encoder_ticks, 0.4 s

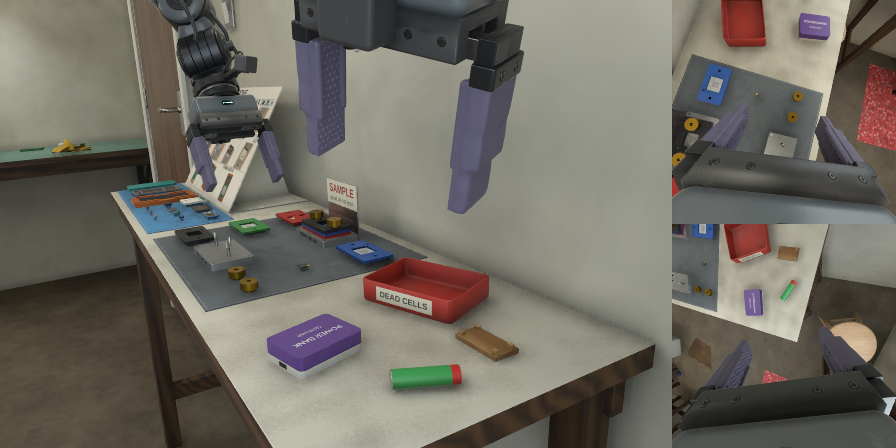R joints 5 50 -25 103 -66 -26 -100, 382 -269 230, 15 34 -93, 38 -89 -26, 94. L joints 54 44 -102 77 -30 12 -146, 436 198 146, 4 -54 -84, -99 -10 2, 94. Torso joints 726. Base. Camera 204 -535 277, 44 86 -27, 88 -47 -5
2106,2620,1764,3225,1299,1754,915,94,2659,2551,890,2918,1710,2182,387,94,726,0,0,2048

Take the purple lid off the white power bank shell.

2105,2620,1764,3225,1298,1754,915,94,2659,2552,890,2919,1710,2182,388,94,726,88,0,2047
